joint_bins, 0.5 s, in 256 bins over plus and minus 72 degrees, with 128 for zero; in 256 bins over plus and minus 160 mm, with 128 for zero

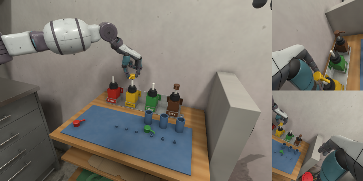R joints 131 70 -52 122 -88 108 -130, 521 -330 509, 0 0 -100, 100 0 0, 119, tips 21 -14 152, 30 130 154, 6 130 155. L joints 114 33 -81 75 85 -59 2, 921 87 195, 1 -1 -100, -77 63 -2, 11, tips 21 -37 153, 23 -81 154, 9 -56 78. Torso joints 450. Camera 255 -270 472, 80 40 -44, 46 -89 2

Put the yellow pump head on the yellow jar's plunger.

128 128 128 128 128 128 128 255 128 128 128 128 128 128 128 128 128 127 128 128 128 127 129 128 0 128 128 128 128 128 128 128 128 128 128
